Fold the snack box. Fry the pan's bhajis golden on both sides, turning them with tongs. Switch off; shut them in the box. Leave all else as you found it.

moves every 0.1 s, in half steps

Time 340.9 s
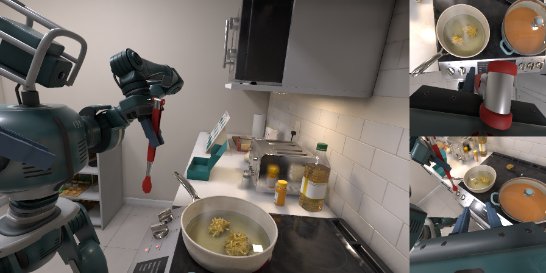C514 R450529313554561558573500432036e355528265 L473542379540591486467500406013e466501459

hold
hold
hold
hold
hold
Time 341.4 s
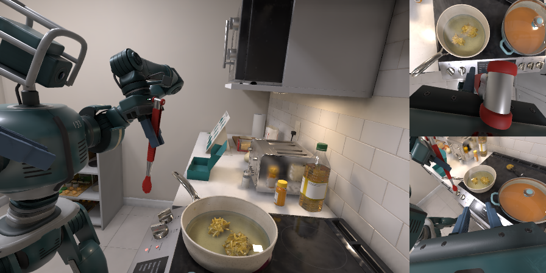C514 R450529313554561558573500432036e355528265 L473542379540591486467500406013e466501459

hold
hold
hold
hold
hold
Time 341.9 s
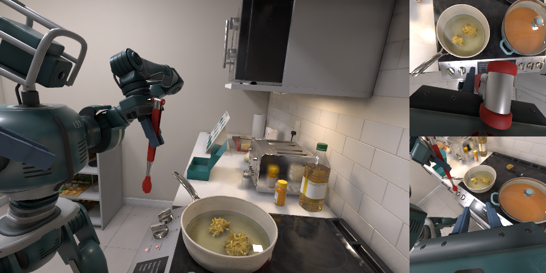C514 R450529313554561558573500432036e355528265 L473542379540591486467500406013e466501459

hold
hold
hold
hold
hold
